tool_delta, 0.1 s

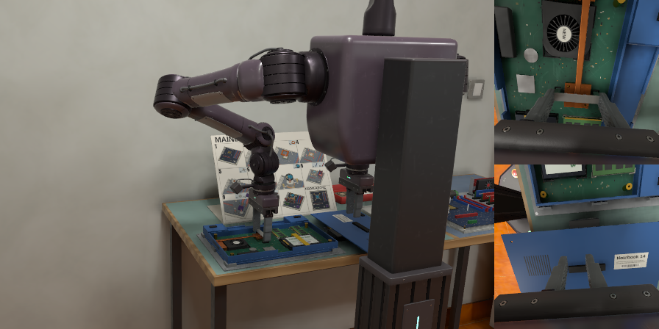R 328 482 1407, 0 100 0, -37 0 93, 28. L 56 536 1360, 0 100 0, -37 0 93, 67. Base. Camera 570, 1 24 97, 100 -2 0

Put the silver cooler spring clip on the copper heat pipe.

R500500500500500500500 L500500505500500500490 B500500500
